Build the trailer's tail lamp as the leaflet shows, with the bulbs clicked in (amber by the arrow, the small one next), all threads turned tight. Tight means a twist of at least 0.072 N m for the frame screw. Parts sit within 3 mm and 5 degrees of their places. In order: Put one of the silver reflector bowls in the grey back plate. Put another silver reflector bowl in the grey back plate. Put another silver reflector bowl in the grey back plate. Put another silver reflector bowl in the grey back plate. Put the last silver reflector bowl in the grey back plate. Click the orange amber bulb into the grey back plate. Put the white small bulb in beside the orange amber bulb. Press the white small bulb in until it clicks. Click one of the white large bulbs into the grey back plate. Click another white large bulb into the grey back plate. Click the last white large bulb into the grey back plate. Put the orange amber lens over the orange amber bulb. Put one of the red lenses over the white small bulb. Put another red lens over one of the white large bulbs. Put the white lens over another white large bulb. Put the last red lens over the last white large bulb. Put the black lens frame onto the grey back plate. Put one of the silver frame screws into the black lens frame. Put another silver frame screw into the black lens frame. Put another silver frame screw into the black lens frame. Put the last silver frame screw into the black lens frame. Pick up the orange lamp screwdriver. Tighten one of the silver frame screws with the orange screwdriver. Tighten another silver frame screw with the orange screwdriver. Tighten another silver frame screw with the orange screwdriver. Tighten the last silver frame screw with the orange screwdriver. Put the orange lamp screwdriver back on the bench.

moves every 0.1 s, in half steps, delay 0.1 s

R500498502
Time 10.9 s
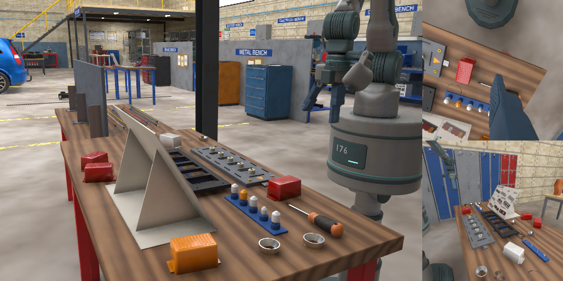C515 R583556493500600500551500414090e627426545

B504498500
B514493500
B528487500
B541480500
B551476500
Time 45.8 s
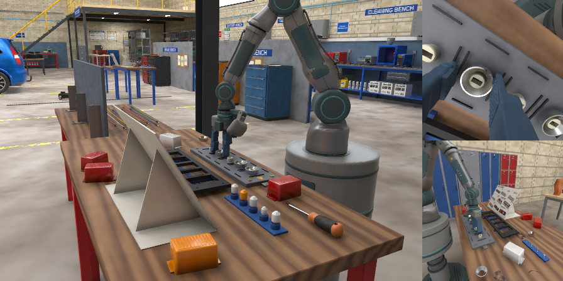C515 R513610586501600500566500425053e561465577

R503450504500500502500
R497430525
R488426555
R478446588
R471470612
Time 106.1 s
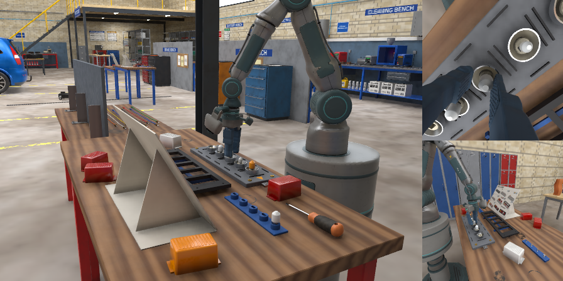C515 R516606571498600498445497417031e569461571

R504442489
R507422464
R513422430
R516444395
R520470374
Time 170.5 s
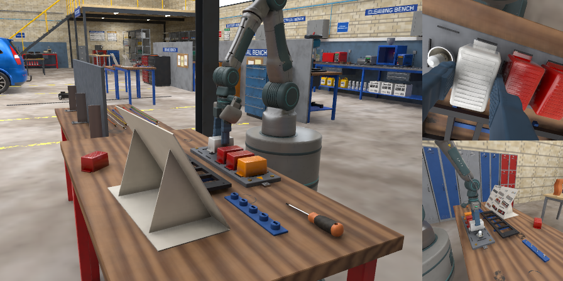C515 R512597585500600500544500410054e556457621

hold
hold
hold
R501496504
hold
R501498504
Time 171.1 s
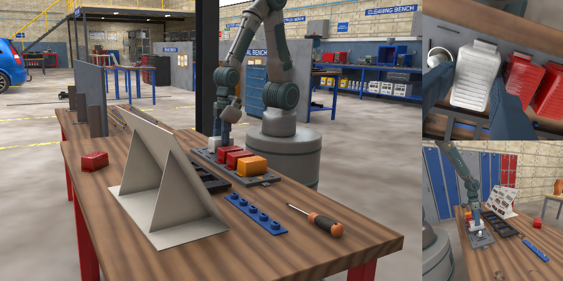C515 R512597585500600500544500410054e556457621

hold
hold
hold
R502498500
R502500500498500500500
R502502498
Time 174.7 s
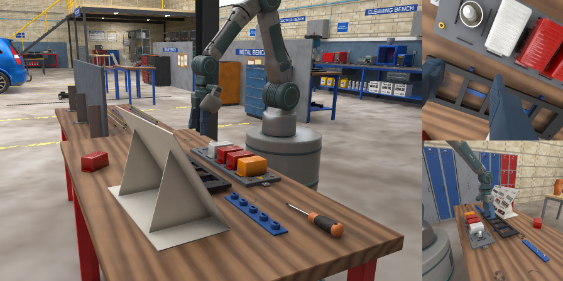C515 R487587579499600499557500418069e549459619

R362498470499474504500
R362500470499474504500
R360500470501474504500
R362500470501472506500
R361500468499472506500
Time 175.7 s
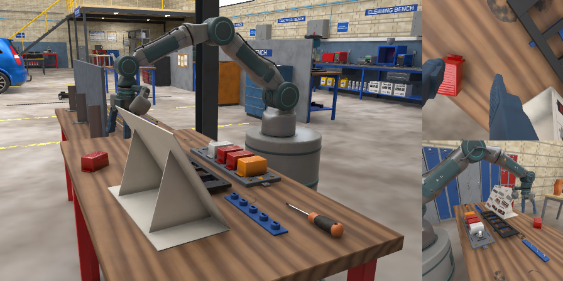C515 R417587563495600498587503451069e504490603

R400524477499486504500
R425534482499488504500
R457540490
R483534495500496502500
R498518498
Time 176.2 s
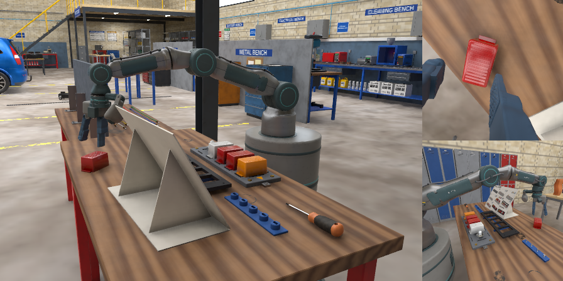C515 R397594559495600497591504460069e488519598

hold
R504498501498500502500
R504498501
hold
hold
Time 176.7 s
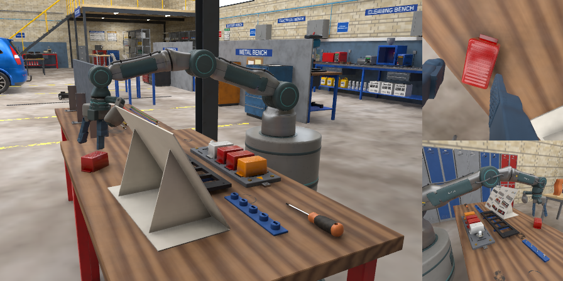C515 R396596558494600497592505460069e488520598

hold
hold
R506498501
hold
hold
hold
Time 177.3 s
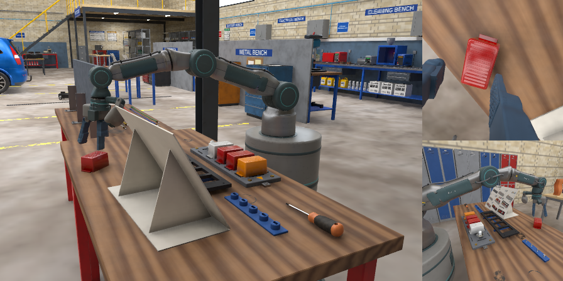C515 R397596558494600497592505460069e488520598

R505514507
R509532513502498500500
R509546513
R505546505
R501538504
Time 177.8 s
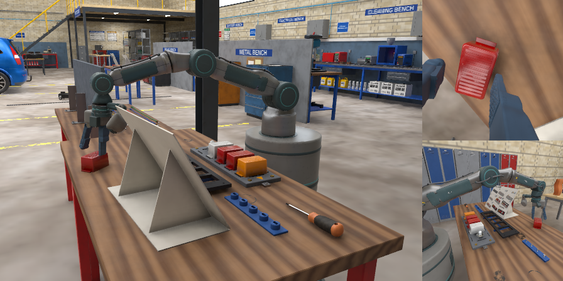C515 R397603560494600498592505461069e488520598

R496524503
hold
R502500502
hold
hold
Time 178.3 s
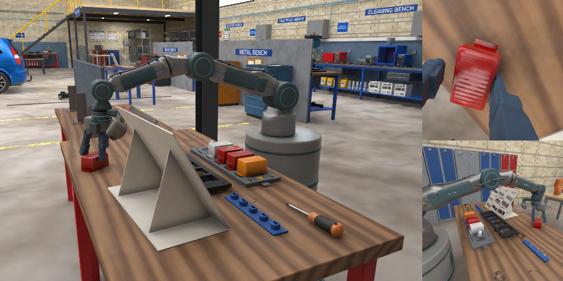C515 R397608560494600498592505461069e487523598

hold
R502498502498500500478
hold
hold
R504496499
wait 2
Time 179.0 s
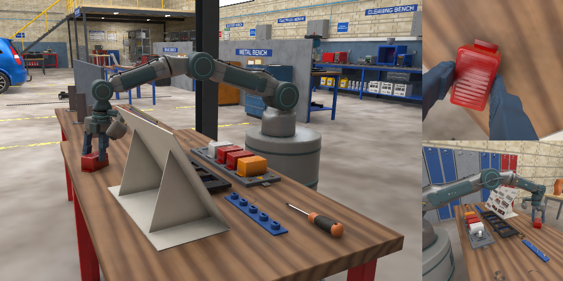C515 R397608561494600497592504461055e486522599

R504482501
R504458501
R511426504502504500500
R526398509502510500500
R553394520500516500500
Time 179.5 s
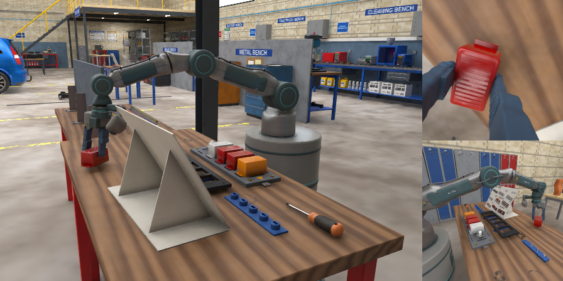C515 R398598561494600498591504459055e489515600

R586408532500518500500
R612440544500520498500
R623466548500522498500
R628486551500524498500
R630494550502524498500
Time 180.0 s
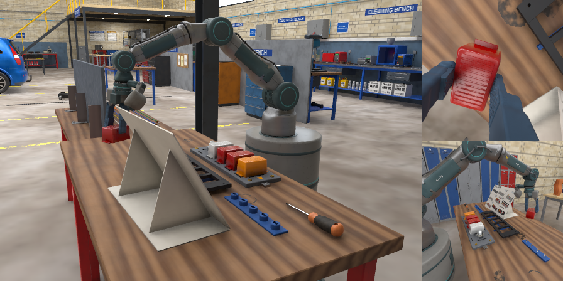C515 R421582570493600498583505444055e510482608

R632498550501524496500
R630498550501524496500
R630498550500526498500
R630496550500526498500
R630496550500524498500
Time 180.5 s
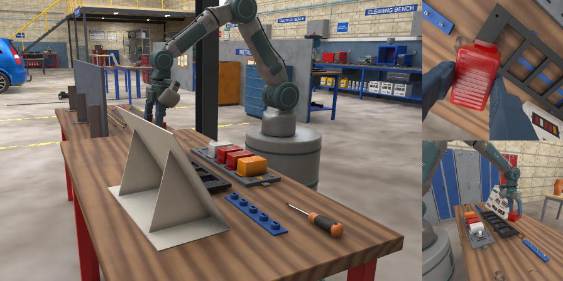C515 R454582583493600499568504427055e533464618

R630498550500524498500
R630500550500524498500
R630500550502522498500
R626506549502520498500
R619518546502518498500
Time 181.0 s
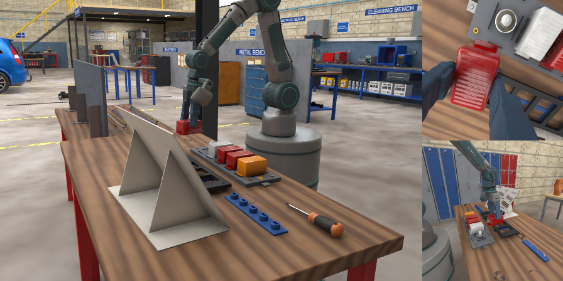C515 R483582594493600500554503416055e553457626

R595538539499514496500
R559556523500508498500
R527562511500504498500
R509554502
R502534502
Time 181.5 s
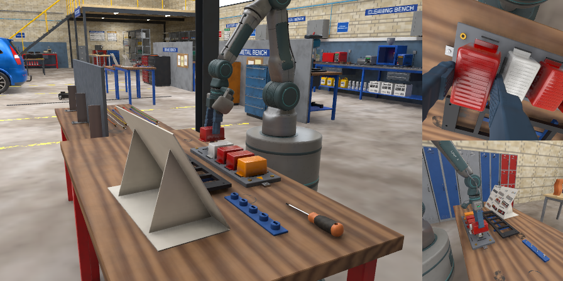C515 R503594602495600501545503411055e558456628

hold
R502500502
hold
hold
hold
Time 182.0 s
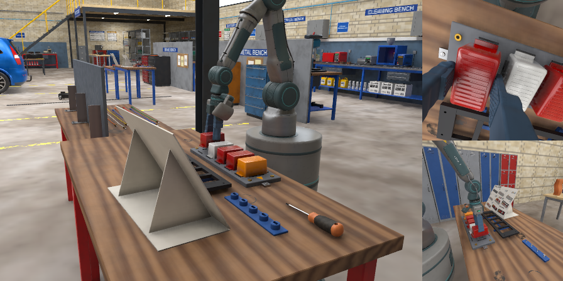C515 R503598602495600500545503411055e556456627

hold
hold
R500496500
hold
hold
R500498502
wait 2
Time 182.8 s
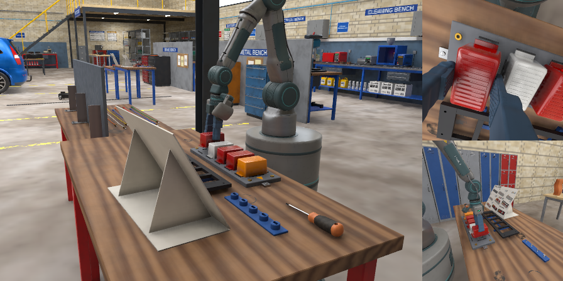C515 R503597602495600500545503411055e556456627

R502500500502502502500
R504500499503502506500
R504504499
R504506499
R502508500
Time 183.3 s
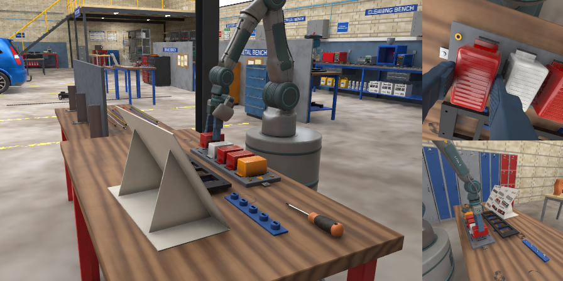C515 R503598602492600502544505410055e556456627

R502508502
R502508502
R502510502
R500508500
R502508502
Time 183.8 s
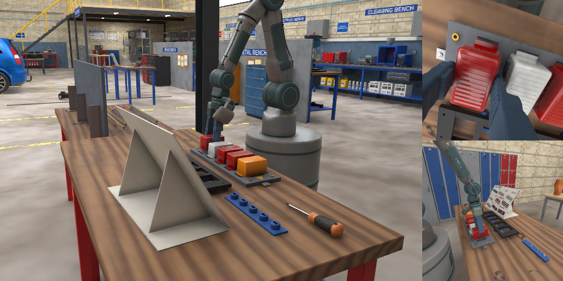C515 R503601602492600502544505410055e553457625

R502508502
R502508502
R500508500
R500508500
hold
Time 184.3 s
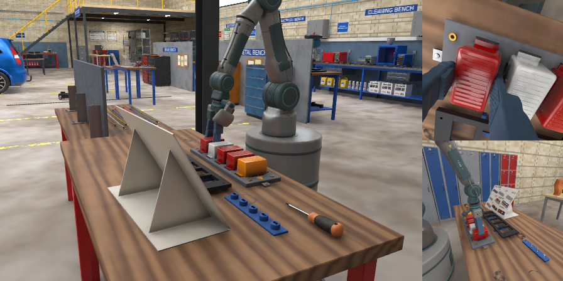C515 R503603602492600502544505410055e551457624

R502498502
hold
hold
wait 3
R502498500500500500510
R502498500500500500509
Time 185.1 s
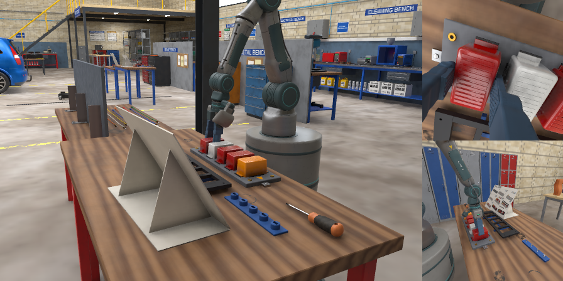C515 R503604602492600502544505410055e550458623

hold
hold
R500494502
R502472500
R502448491
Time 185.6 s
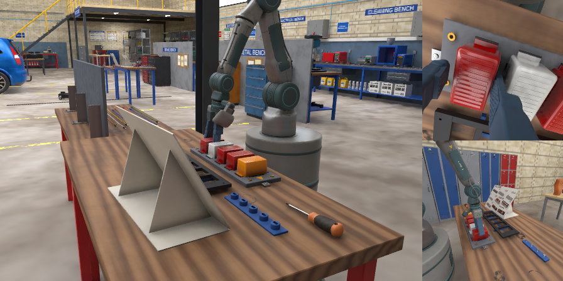C515 R503603602493600502544505410064e552457624

R502436459
R499442423500500498500
R496462387
R495482369499500496500
R497496358
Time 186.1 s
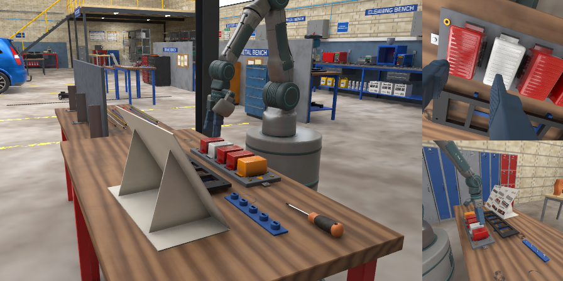C515 R503591588493600502544505410064e558456624

R497498356497500496500
R499500358497498494500
R497500358
R497500358495500497500
R497500358495500497500
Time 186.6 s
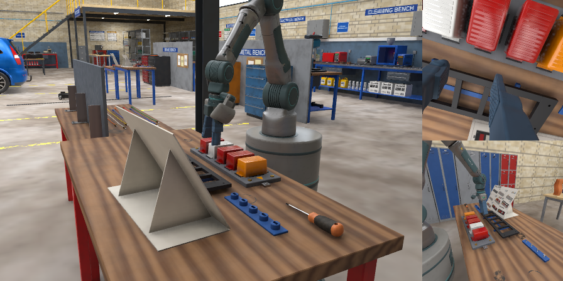C515 R501590552496600502544504410064e549462605

R497500358
R495504358497498496500
R496508362497498496500
R496514372497500496500
R497528399
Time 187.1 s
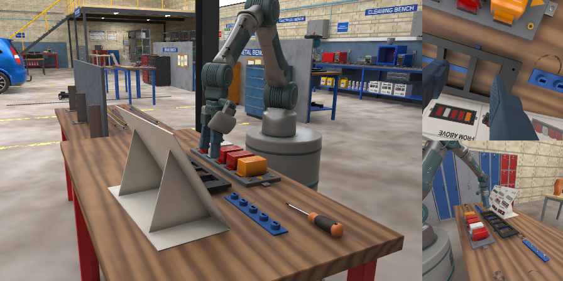C515 R500591517498600502545502411064e543475584

R499542429496500499500
R499548465
R500542488
R500526502
hold
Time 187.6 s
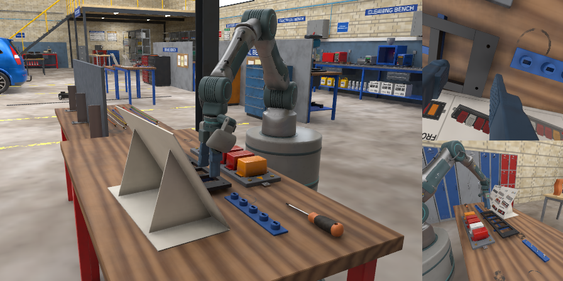C515 R500600500500600501545501411064e539486571

hold
hold
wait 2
R499498504
hold
hold
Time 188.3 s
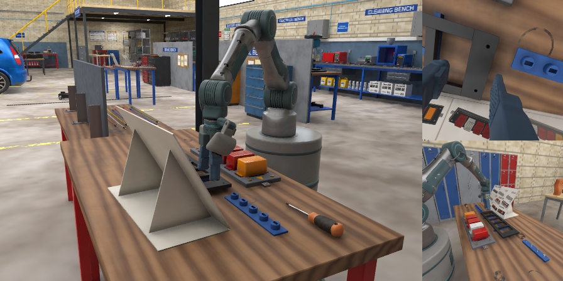C515 R499602501500600500545500411064e539487571

hold
R503514507500500500494
R504530511
R504544509
R501542506500498500500
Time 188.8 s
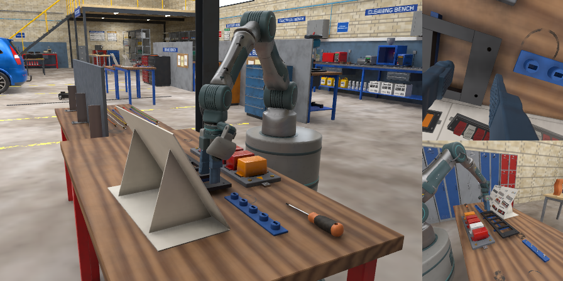C515 R500607502500600500545500411058e538488570

R499532506
R500520508
R500508508
hold
hold
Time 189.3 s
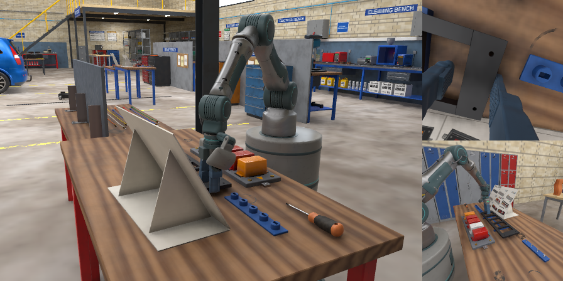C515 R499613503500600500545500411058e537490568

hold
R500496502500500500472
hold
hold
hold
hold
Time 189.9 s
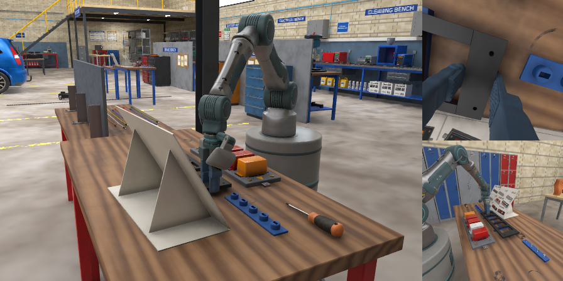C515 R499613503500600500545500411042e537490568

hold
R500492502
R501482504
R501464504
R501448504
R500428502
R500414502
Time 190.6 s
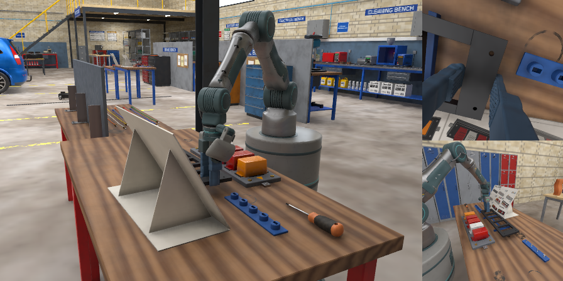C515 R500606503501600498545498411042e538487571

R508406509507500503500
R523410516
R548428525507500503500
R572456537507500503500
R589478548509500504500
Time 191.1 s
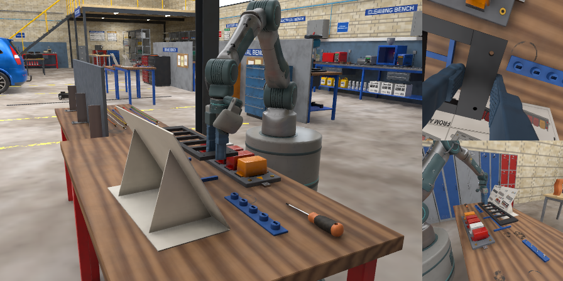C515 R506586506500600500545500411042e544478579

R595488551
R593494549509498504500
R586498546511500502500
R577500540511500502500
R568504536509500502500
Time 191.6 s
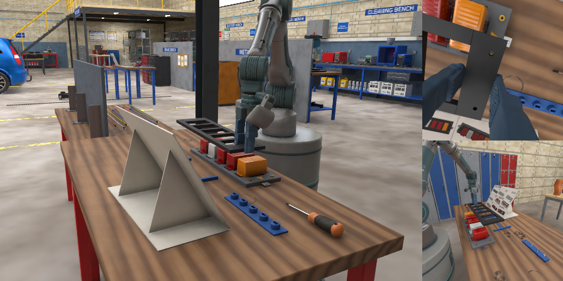C515 R529585517498600504544505410042e557468588

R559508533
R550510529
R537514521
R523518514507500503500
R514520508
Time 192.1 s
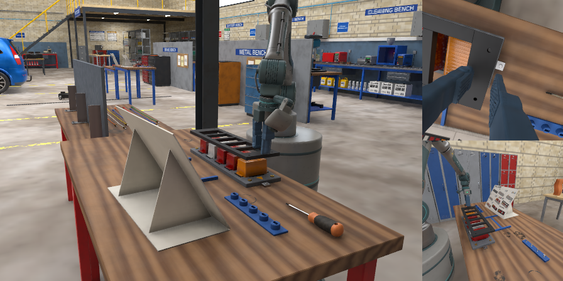C515 R542589523496600507544508411030e563466591

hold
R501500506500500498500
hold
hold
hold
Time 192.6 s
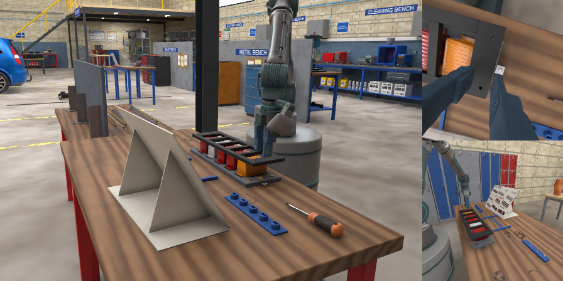C515 R542591524497600507544508411030e563466590

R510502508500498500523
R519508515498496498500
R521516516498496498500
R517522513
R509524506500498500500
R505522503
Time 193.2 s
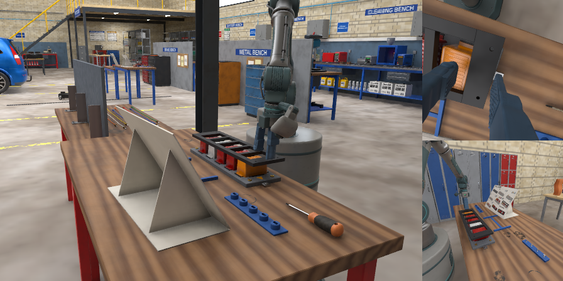C515 R546595526497600507546507412053e564466589

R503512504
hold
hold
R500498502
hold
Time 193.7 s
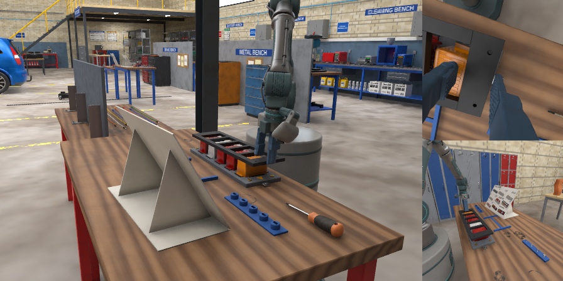C515 R546597526497600507547507412053e564467588

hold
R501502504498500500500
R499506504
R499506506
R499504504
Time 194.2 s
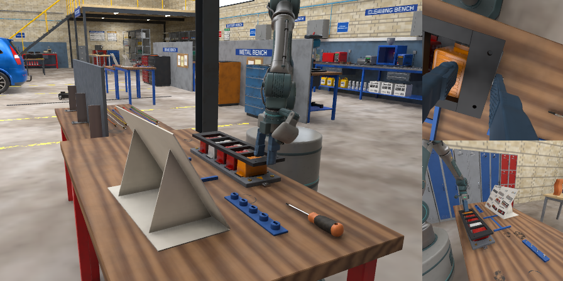C515 R546599526497600506547507412053e564467588

R501504504
hold
R501500504
hold
hold
R500498502500500500477
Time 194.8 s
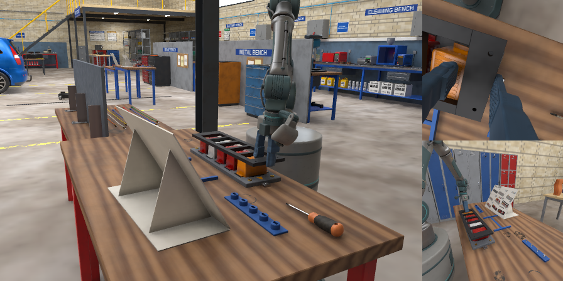C515 R546600527497600506547507412053e563467587

hold
hold
hold
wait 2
R500494502
R500490502
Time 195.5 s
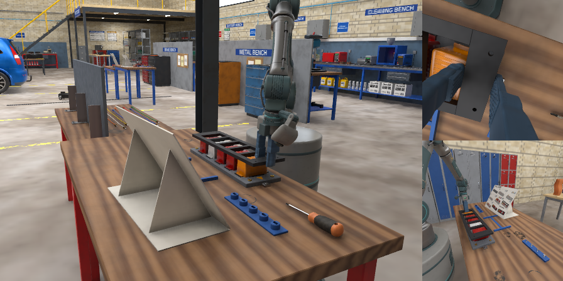C515 R546600527497600506547507412043e563467587

R501484504500502500500
R501478504502502502500
R496474503505504503500
R491474498507502505500
R488478492507502505500
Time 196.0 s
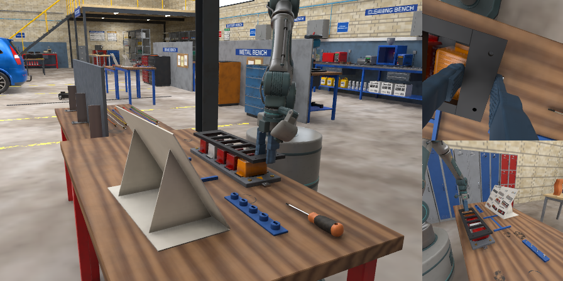C515 R545596526497600506545506411043e564466590

R486484490
R486490492507502505500
R489492496
R493492497
R498494500505500503500
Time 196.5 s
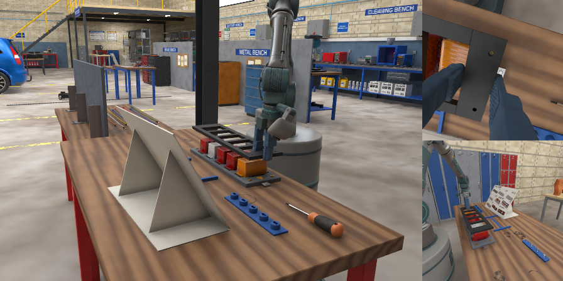C515 R542594524495600508544510411043e563467588

hold
hold
hold
hold
R499496504507500503500
